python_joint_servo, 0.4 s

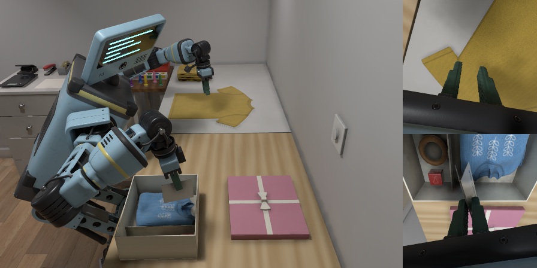R joints 126 112 -58 123 105 -105 16, 297 -523 970, 21 0 -98, 2 100 0, 8. L joints 134 35 -81 85 -83 98 -127, 590 182 941, 7 -10 -99, -1 99 -10, 26. Torso joints 277. Base. Camera 179 -1295 1581, 21 84 -50, 96 -27 -4
right.servo_j([2.192, 1.952, -1.018, 2.153, 1.841, -1.829, 0.278])
right.gripper.move(0.008)
left.servo_j([2.342, 0.608, -1.406, 1.492, -1.448, 1.714, -2.221])
left.gripper.move(0.026)
torso.move(0.277)
base.move(0.000, 0.000, 0.000)

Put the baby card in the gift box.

right.servo_j([2.088, 2.274, -0.977, 2.227, 1.905, -1.737, 0.238])
right.gripper.move(0.006)
left.servo_j([2.342, 0.607, -1.407, 1.492, -1.449, 1.714, -2.221])
